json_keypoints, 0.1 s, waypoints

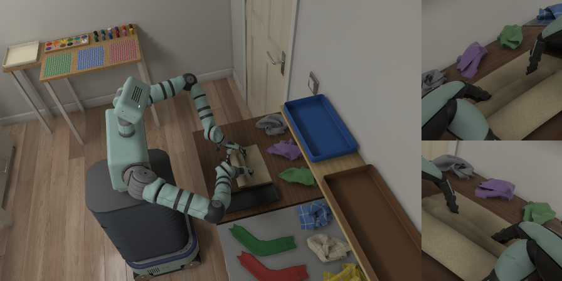R 534 -76 778, 0 34 -94, 100 0 -1, 81, tips 13 -9 104, 18 86 105, 3 88 105. L 535 26 778, 0 -34 -94, -100 1 -1, 81, tips 12 9 104, 17 -88 104, 3 -88 105. Base. Camera 283 -1055 2262, 8 64 -76, 97 -22 -9
{"right": {"points": [534.2, -117.0, 891.0, 483.3, -76.2, 778.5, 583.9, -76.1, 777.9], "thumb": [13.0, -9.4, 103.6], "index": [17.9, 86.1, 105.2], "middle": [3.3, 88.0, 105.4]}, "left": {"points": [534.8, 67.6, 890.2, 484.9, 26.6, 777.3, 585.5, 25.8, 777.9], "thumb": [12.3, 9.4, 103.6], "index": [17.4, -87.9, 104.5], "middle": [3.1, -88.0, 105.1]}, "base": [0.0, 0.0, 0.000]}

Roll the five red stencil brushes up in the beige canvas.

{"right": {"points": [534.6, -117.3, 891.8, 484.2, -76.4, 779.3, 583.6, -76.3, 778.7], "thumb": [13.0, -6.4, 104.6], "index": [17.9, 85.8, 105.0], "middle": [3.3, 89.1, 105.4]}, "left": {"points": [535.6, 67.0, 890.7, 484.6, 27.0, 777.9, 585.2, 26.2, 777.5], "thumb": [12.3, 7.7, 104.5], "index": [17.4, -83.9, 105.5], "middle": [3.1, -86.3, 105.1]}}
